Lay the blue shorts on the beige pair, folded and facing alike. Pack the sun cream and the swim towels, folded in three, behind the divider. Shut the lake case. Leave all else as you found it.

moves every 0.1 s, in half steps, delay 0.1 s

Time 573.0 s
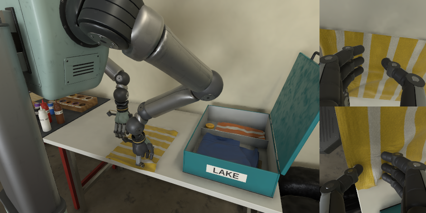C523 R480653440511596525539473588036t500470646i523524647m500524646r477524646e534545397 L449641482500600500538500593031t500525645i523476646m500476646r477476646e400524513

R507458522495504503500t500503499
R512462537489506506500t500506498e499480526
R517474550482508508500e491478540
R518482556481508510500t500504499e484482542
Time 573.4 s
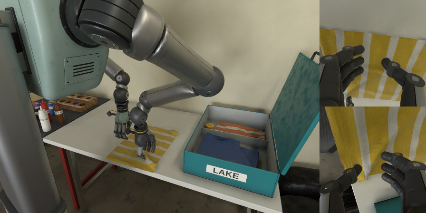C523 R482645446509598519543480588035t500471645i523524647m500524646r477524646e535542399 L449641482500600500538500593031t500525645i523476646m500476646r477476646e400524513

R516484554481508510500e483482541
R514486544483508507500
R514486536488506505500
R507490522492504506500
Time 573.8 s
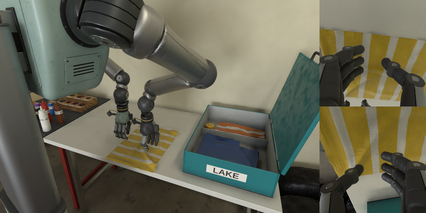C523 R486642458503600505549494587032t500474645i523524647m500524646r477524646e532538407 L449641482500600500538500593031t500525645i523476646m500476646r477476646e400523513

R503496508
hold
hold
hold
R503510497 L498512496
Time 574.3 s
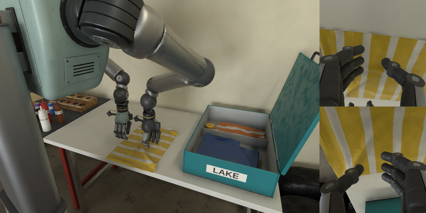C523 R486641460501600503550497587032t500474645i523524647m500524646r477524646e531538409 L449641482500600500538500593031t500525645i523476646m500476646r477476646e400524513

R507524495 L498524496500502500500
R508534494498498499500 L498534493
R508540494 L498538490499502502500
R507540495500498500500 L497538492497504500500
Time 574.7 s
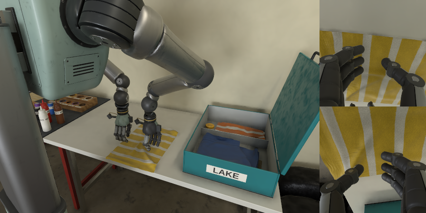C523 R488646459501600502549498587032t500474645i523524647m500524646r477524646e529540409 L449646481500600499539501592031t500525645i523476646m500476646r477476646e401527512

R508538494 L497536492
R507530495 L497532492500502500500
R505522497501498498500 L498522493500502500500
R503512497 L500512497
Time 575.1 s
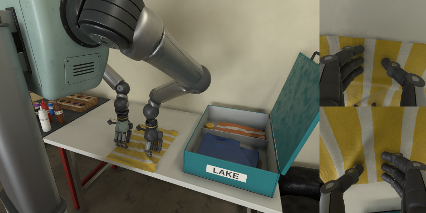C523 R490654459501600502549498587032t500474645i523524647m500524646r477524646e527543408 L448654480499600498541502591031t500525645i523476646m500476646r477476646e402532509

hold
hold
Li500499501
Rt500500501i500498500m500499500r500499500 Lt500499500i500500501m500501500
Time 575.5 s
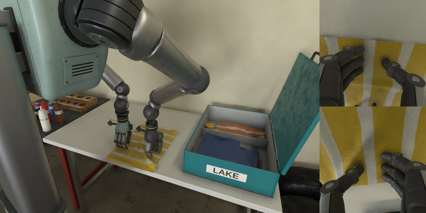C523 R490655459501600502548498588031t500475644i523524647m500524646r477524646e527544408 L448655480500600499541502591031t500525644i523476646m500476646r477476646e402532509

Rt500503501i500495500m500495500r500496500 Lt500495499i500503500m500503500r500503500
Lt500490497i500505499m500506499r500505499
Rt500504500i500495500m500495500r500496500 Lt500488497i500506499m500506499r500506499
Rt500504500i500495500m500495500r500496500 L498506499i500505499m500506499r500505499
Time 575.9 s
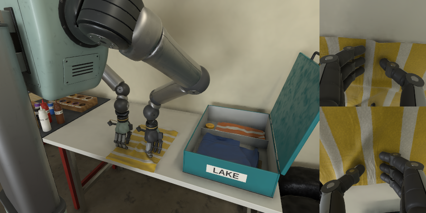C523 R490655459501600502548498588026t500476644i523520647m500520646r477521646e527544408 L448655479499600498541502591022t500520643i523479645m500480646r477479646e402532509

Rt500504500i500495500m500495500r500496500 L500504500500500500500t500493498i500504499m500505499r500505499
Ri500495500m500495500r500496500 Lt500495499i500504500m500504500r500504500
Rt500503501i500495500m500495500r500496500 Lt500496499i500504500m500503500r500504500
Rt500503501i500495500m500495500r500496500 Lt500497500m500503500
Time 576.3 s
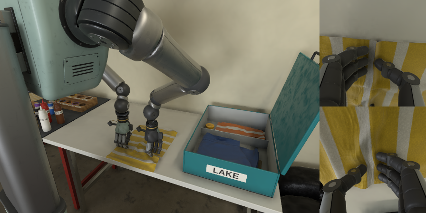C523 R490655459501600502548498588017t500480644i523514646m500514647r477516646e527544408 L448656479499600497541503591009t500512641i523485644m500485644r477484645e403533509

Rt500503501i500495500m500495500r500496500 Lt500497500i500503500m500503500r500503500
Rt500504501i500495500m500495500r500496500 Lt500497500m500503500
Ri500495500m500495500r500496500 Lt500497500i500502501r500503500
Rt500504500i500495500m500495500r500496500 Lt500497500i500502501m500502500
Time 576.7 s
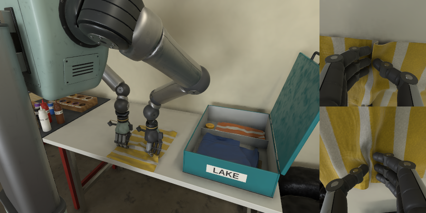C523 R490655459501600502548498588008t500484644i523509647m500509647r477512646e527544408 L448656479499600497541503591002t500509641i523488644m500489644r477487644e403533509

Rt500504500i500495500m500495500r500496500 Li500502500m500502500r500503500
Rt500504500i500495500m500495500r500495500 Lt500497499i500502500m500503500
Ri500495500m500494500r500495500 Li500502500r500502500
Rt500504501i500496500r500495500 Lt500497499m500503500r500502500
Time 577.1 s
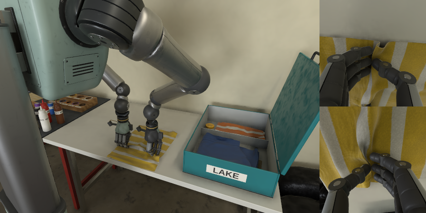C523 R490655459502600502548497588000t500488644i523503647m500504647r477507646e527544408 L448656479499600497541503591000t500507641i523491644m500490644r477490644e403533509

Rm500499499r500495500
Rt500499500m500499499r500495500 Li500501501m500504500
Rt500505498i500497499m500494498r500498499 Lt500496499r500501500
Rt500509496i500494498m500491497r500497498 Li500501500r500501500
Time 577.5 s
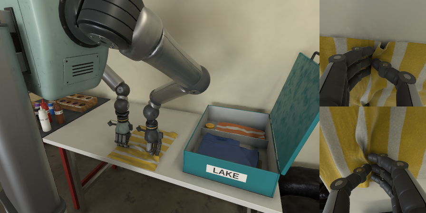C523 R490655459502600502548497588000t500489645i523501647m500504647r477502647e527543408 L448655479499600498541503591000t500507641i523492644m500490645r477492644e403533509

Rt500513494i500493496m500490496r500496497 Li500502500m500504499r500501500
Ri500494497m500490496 Lt500496499m500505499r500502500
hold
Lt500495498
Li500502500m500506499r500501500
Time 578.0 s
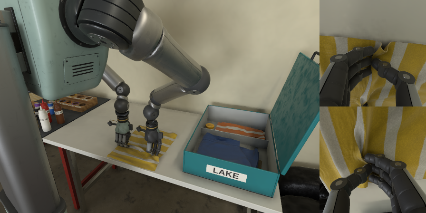C523 R490655459502600503548497588000t500491644i523495644m500503647r477498644e527544408 L448655479499600498541503591000t500506642i523494644m500490645r477493644e402533509

hold
Lr500501500
Lt500495498
hold
Lr500501500
L500502500t500494498
R501504496 Lm500507499
Li500501500
R500504497 L500502500
L500502500i500502500r500502500
R500502497 L500500500t500494498m500508498
hold
Lt500494497r500502499
Lt500493497i500501499m500509497
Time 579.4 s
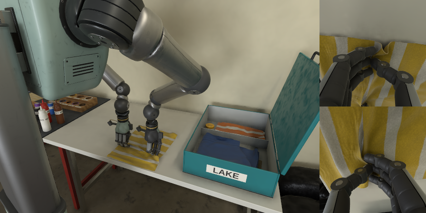C523 R490655459502600502548497588000t500492643i523494644m500504648r477498644e527544408 L449655479499600498541503591000t500504642i523497644m500490647r477496644e402532509

L498502499
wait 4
R500496497e502492504 L500496500
R500488497 L500488500
R500480497t500509496 L500478500r500502500
R500474497 L498474499i500501500m500508497
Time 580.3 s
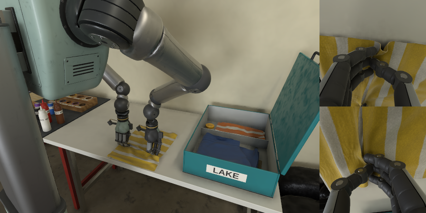C523 R490654459502600502548497588000t500493643i523494644m500505648r477498644e528542408 L449654480499600498541503591000t500502641i523498644m500491647r477496644e402532509

R500474497 L497474497
R500476497 L498474496e505482507
R498478499 L500480497t500495498m500510496
R500484500i500502500m500491495 L500484497
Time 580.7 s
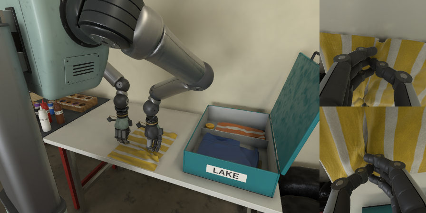C523 R490649459502600502548497588000t500493643i523494643m500505648r477498644e530540408 L448648480499600498541502591000t500502641i523499644m500490647r477498644e401528511

R500492500i500504500m500492495 L500490500
R500496497
Li500501500r500501499
Rt500501499i500504502m500494497r500503501
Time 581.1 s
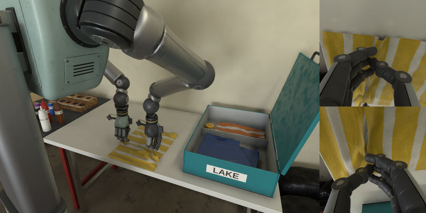C523 R490647459502600502548497588000t500494643i523497643m500506648r477498644e531539408 L448646480499600498541502591000t500502642i523499644m500490647r477498644e401527512

Rt500497501i500505503m500497499r500505503 Lt500500501i500498502m500507498r500498501
Rr500504502 Lt500505502i500495502m500505498r500495502
Ri500503501r500503501 Li500496502m500505498r500496502
Rt500499500i500502500r500502500 Li500497501m500504498r500497501
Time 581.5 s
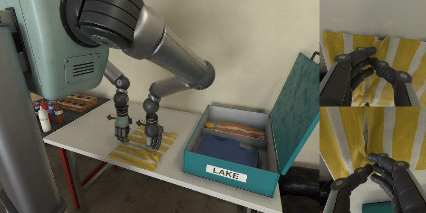C523 R490647459502600502548497588000t500492644i523501646m500506648r477501646e531539408 L448646480499600498541502591000t500504643i523497645m500490648r477496645e401527512

Rt500494501i500508501m500504499r500508501 Lt500508501i500493501m500497499r500493501
Rt500486501i500517501m500513500r500515501 Lt500516501i500485501m500490499r500485501
Rt500483501i500515500m500518500r500519501 Lt500518501i500485500m500485500r500482501
Ri500515500m500515500r500515500 Lt500515501i500485500m500486500
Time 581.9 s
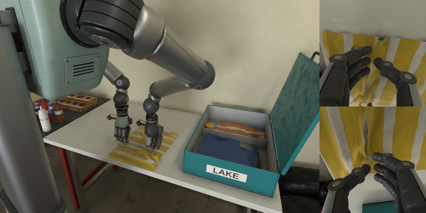C523 R490647459502600502548497588011t500484644i523512647m500513647r477511646e531539408 L448647480499600498541502591010t500514644i523487646m500486646r477486646e401527512

Ri500511500m500509499r500511500 Lr500492500
Lm500496500
hold
Rm500501500
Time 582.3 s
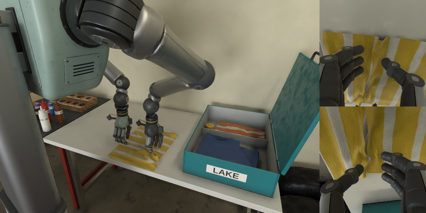C523 R490647459502600502548497588033t500474645i523524647m500524646r477524647e531539408 L448647480499600498541502591033t500526645i523475646m500475647r477476646e401527512

Lt500501500
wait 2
R498506496t500502500i500498500m500498500r500497500 L498506499t500497500i500502500m500502500r500502500
R497514495t500501500i500499500m500499500r500499500 L497514497500502500500t500499500i500499500m500501500r500500501
R495520493t500505499i500497500m500498500r500497500 L498520496500504500500t500496499i500501500m500502500r500502500
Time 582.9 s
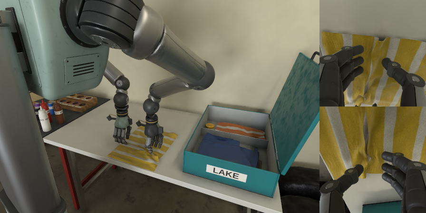C523 R490648458502600502548497588033t500474645i523524647m500524646r477524647e530540408 L448648480499600498541503591032t500526645i523476646m500476647r477476646e401527511

R495522493t500502500m500498500 L498524496501504498500t500499500
R495524490500498500500t500503500 L498524496501504498500m500501500
R495522490t500507498i500496499m500496499r500496499 L495522496500504500500t500495499i500502500m500502499r500503499
R497518495502500501500t500500501i500499500m500500501r500499500 L497518497500504500500t500499500i500501500m500501500r500501500
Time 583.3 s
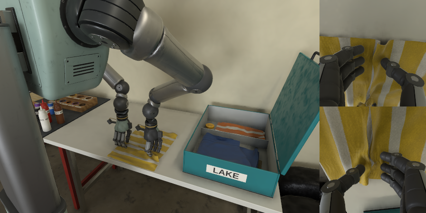C523 R489653457502600502547498588028t500477645i523522647m500522646r477522647e529542407 L448653479499600498544502590029t500524645i523476646m500477647r477477647e402530510

R498516496t500504499i500497499m500498499r500497499 L498516496i500499500
R498508496t500498501i500501500m500500501r500501500 Lt500496499i500502500m500503500r500502500
Lt500493498i500504499m500504499r500504499
Rt500496502i500501501 Lt500492498m500504499r500504499
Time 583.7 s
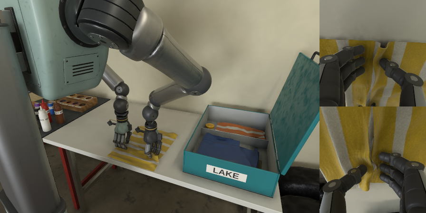C523 R489655456501600502547497588023t500480644i523520646m500521646r477520646e528544406 L448655479499600498545502589024t500521644i523478646m500479646r477479646e403532509

R500504497 Li500503500
Rt500495502m500501500 Lt500498500
Lt500501501i500500501m500501501
Rt500495502 L498504499503500500500t500502501m500500501r500500501
Rt500496502i500499500m500499500 Lt500503501
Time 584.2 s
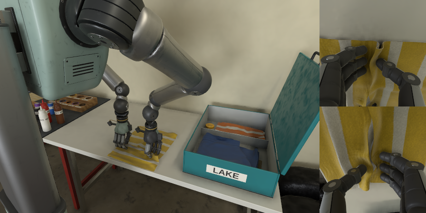C523 R489655457501600502547498588023t500480644i523521647m500521647r477521646e528544406 L448655479499600498545503589015t500515643i523481645m500482645r477482645e403532509

Rt500502501i500495500m500495500r500497501 Lt500499500i500501501m500502500r500502500
Rt500503501r500496501 L499504502t500494498i500504500m500504499r500504499
Rt500503501i500494500m500495500r500496500 Lt500492497m500505499r500505499
Rt500504501i500494500m500495500r500494500 Lt500492497i500504499
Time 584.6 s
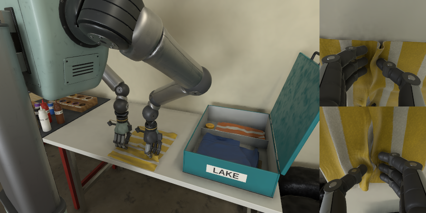C523 R489655456501600502547498588019t500481644i523518647m500518647r477519647e528544406 L448655479499600498546502589013t500515643i523482645m500484645r477484645e403532509

Rt500504501i500494500m500495500r500494500 Li500503500m500503500r500504500
Rt500504501i500494500m500495500 Lt500496500i500503500m500503500r500503500
Rt500504501i500494500m500495500r500494500 Lt500497500r500503500
Rt500505500i500494499m500495500r500494500 Li500502500m500502500
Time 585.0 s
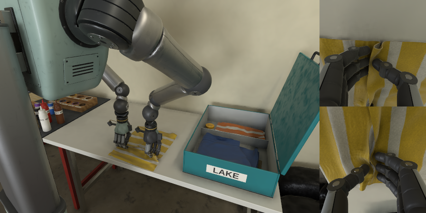C523 R488655456501600502547498588009t500486645i523512647m500512647r477513647e528544406 L448655479499600499545502589001t500507640i523487644m500489644r477488645e403532509

Rt500505500i500494499m500495500r500494500 Lt500497500i500502501m500503500r500503500
Rt500505500i500494500m500494500r500494500
Rt500499501i500495500m500494500r500495500 Lt500497499i500502500m500504500
Rt500499500i500494500m500498499r500494500 Lt500496499i500502500r500502500
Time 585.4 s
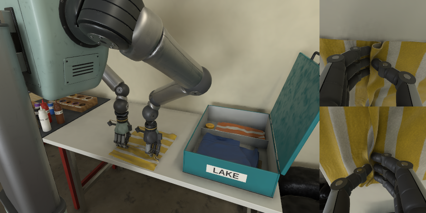C523 R488655457501600502547498588001t500490645i523506647m500508647r477507647e528544406 L448655479499600499545502589000t500506641i523490645m500489645r477491645e403532509

Rt500503499i500498499m500497498r500498499 Li500502500m500505499r500502500
Rt500508497i500497498m500494497r500497498 Lt500495499
Rt500513495i500495497m500492497r500496497 Li500502500m500506499r500502500
Rt500514494i500494497m500490496r500495497 Lt500495498
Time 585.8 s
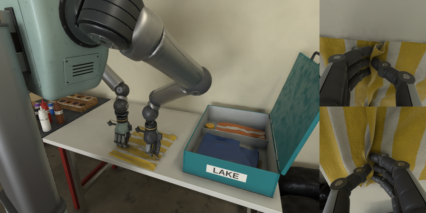C523 R488655457501600502547497588001t500490645i523503647m500508647r477503646e528544406 L448655479499600499545502589000t500506642i523491645m500489645r477493645e403532509

Rr500496498 Lt500495498i500502500m500507499
Lt500494498r500502500
hold
L498504499500500500500i500502499m500508498
Lr500501499
Lt500493497r500501499
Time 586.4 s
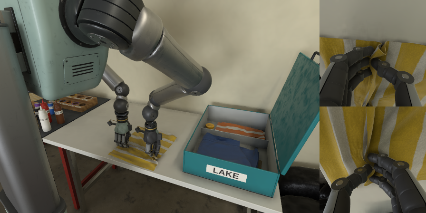C523 R488655456501600502547497588000t500491645i523500645m500508647r477499644e528544406 L448655479499600498546502589000t500506642i523493645m500489646r477495645e403532509

Li500501500
R501504498
hold
L498502499
R500502497
hold
Lr500501500
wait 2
R503484500501500498500 L498484499501500498500
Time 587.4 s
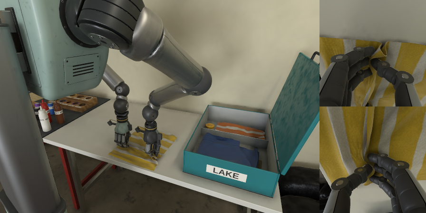C523 R488655457501600502547497588000t500491645i523500645m500509647r477499644e528544406 L448655479499600498546502589000t500505642i523495644m500488646r477496644e403532509

R504466501503498497500 L499466502504500498500
R505450504504498498500e519472503 L500450503505500497500i500501500m500509497
R503440505504498498500 L502440501507500495500
R505434507504498498500 L502434501508500497500t500493497
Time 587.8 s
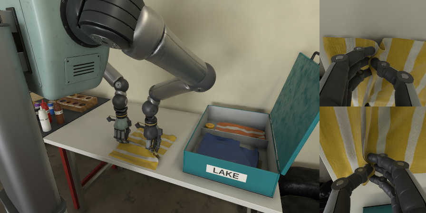C523 R489647457502600505546495589000t500492645i523500645m500509648r477499644e531541406 L448647480501600501546498589000t500505642i523495644m500488647r477496644e401528511

R505434504504500498500 L500434503508500497500e501460514
R508432507504500498500 L503434505508500497500
R511436509505498497500 L506436505508498497500m500510497r500502500
R511436512507496495500e516462506 L508436507508498497500
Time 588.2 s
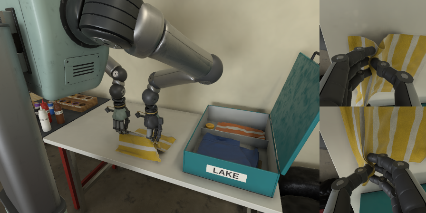C523 R491632459503600508546491589000t500492645i523500645m500509648r477499644e536534406 L449633481504600507545491589000t500505643i523495644m500488647r477496644e400520514

R511436512507498495500 L506436508508498497500i500501500
R514436512507498495500 L509436511508498497500r500502499
R515436513510498495500 L512436511508498497500
R515436513510496495500e517456502 L511438509508496497500t500492496
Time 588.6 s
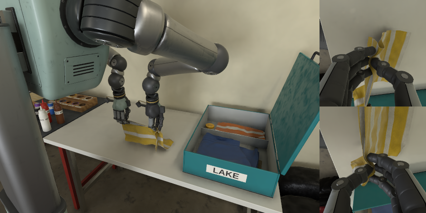C523 R493619463507599514543484589000t500492644i523500645m500509648r477499644e539526406 L451619483507599514544485589000t500505643i523496644m500488647r477497645e400511516

R515438513508496497500e516440509 L511438509511496496500
R515438513508498497500e513444506 L511438509511498496500
R514436515510498495500e512440505 L511436512510498495500e513452501
R514438512510496495500e509438505 L509438511508498497500e518436500
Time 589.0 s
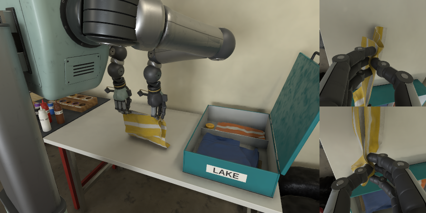C523 R497605466509597521541477588000t500492644i523500645m500509648r477498644e543515407 L454605486510597521541477588000t500505643i523496644m500488647r477497645e402503517

R514438512508498497500e510446501 L511438509508498497500e524430497
R516438512508498497500e510448495 L513436509508496497500e526422488
R519438511510498495500e508438494 L512438508508496497500e524426484
R522438508510496495500e511442488 L516440506510498498500e526422480
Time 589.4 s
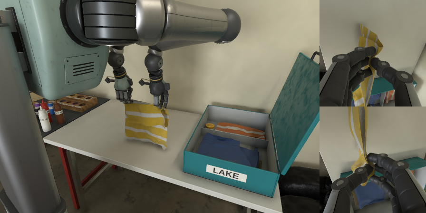C523 R500591470512595528539469587000t500492644i523500645m500509648r477498644e545502407 L457591489512595528538470587000t500505643i523496644m500488647r477496645e406488516

R526440507507496495500 L519442503510498498500e530434475
R530440505508496497500 L524440500510496495500e525438474
R534444501508496497500 L528444498508496497500e529432467
R538446499508496497500 L531446495507496498500e530442465
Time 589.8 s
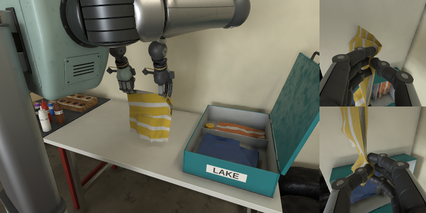C523 R506578472514593535535463586000t500492644i523500645m500509648r477498644e548491403 L462578490515593534535463586000t500505643i523496644m500489647r477496645e412472511

R541444499508496497500 L532446494508496497500e530442460
R540448497507496495500 L532448494508496497500e528440456
R540448497507496495500 L533448492508496497500e526452459
R544448499508496497500 L536450492508496497500e526458459
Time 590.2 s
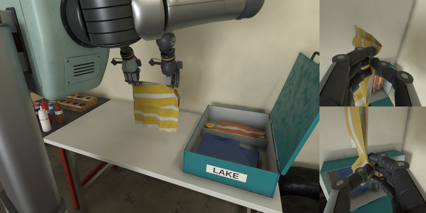C523 R515566472515590541531457584000t500492644i523501646m500509648r477498644e552486393 L470566489516590541532456584000t500505643i523496644m500489647r477496645e419458501

R548454494508496497500 L539454489507496498500e529454448
R553462488507496495500 L544460483507496498500e535464448
R558468482505496497500 L551468478507496498500e538482456
R561476479 L554476475504496498500e541498462
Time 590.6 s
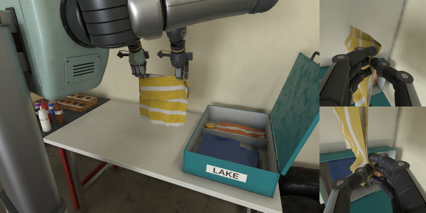C523 R525557471516587546528451583000t500492644i523501646m500509648r477498644e556482382 L480557486516587546528451582000t500505643i523496644m500489647r477495645e425448490

R562482477503496500500 L555484471503496500500e544500462
R564488476503496497500 L555488471503496500500e546490445
R562490475503498497500 L553490472504496498500e541490441
R559490475503498497500 L551488473e538500451
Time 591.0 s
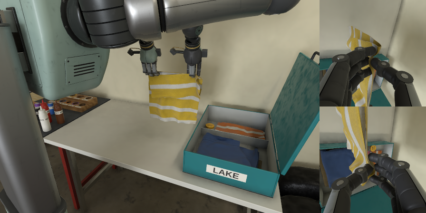C523 R539553466515586549525449582000t500492644i523501646m500509648r477498644e559483367 L493553481515586549526449582000t500505643i523496644m500489647r477495645e435446480

R551490478501496498500 L545490473501498498500e534508464
R544492483501498498500e503520460 L537492479501498498500
R536494486501498498500e501518472 L527496484501498498500
R519498493 L512498492
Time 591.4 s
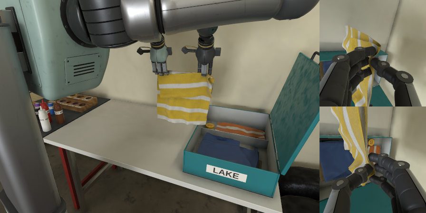C523 R549551462514585551523447582000t500492644i523501646m500509648r477498644e560486357 L503551475514585551524447581000t500505643i523496644m500489647r477495645e442446470

R505498497
hold
hold
hold
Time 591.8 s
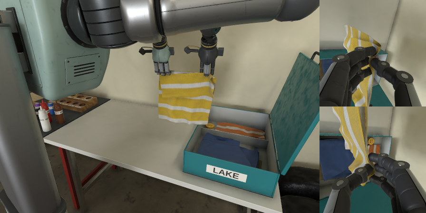C523 R551551462514585551523447582000t500492644i523501646m500509648r477498644e560486355 L504551475514585551523447581000t500505643i523496644m500489647r477495645e444447468

L497500500
hold
hold
hold
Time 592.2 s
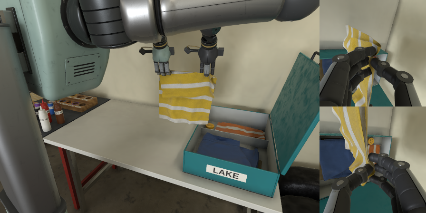C523 R551551462514585551523447582000t500492644i523501646m500509648r477498644e559486354 L505551475514585551523447581000t500505643i523496644m500489647r477495645e444447468

hold
hold
hold
hold
hold
